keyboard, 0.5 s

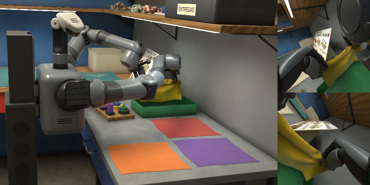R 215 395 1906, 32 86 41, -13 -39 91, 0, tips 16 35 124, 24 49 125, 6 49 125, -14 43 57. L 47 394 1842, 36 89 28, 2 29 -96, 0, tips 13 -45 119, 23 -46 123, 6 -59 121, -14 -43 56. Base. Camera 549, 1 24 97, 100 -5 0

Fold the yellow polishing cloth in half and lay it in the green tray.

R> f30 s3 k3 L> f30 s3 k2
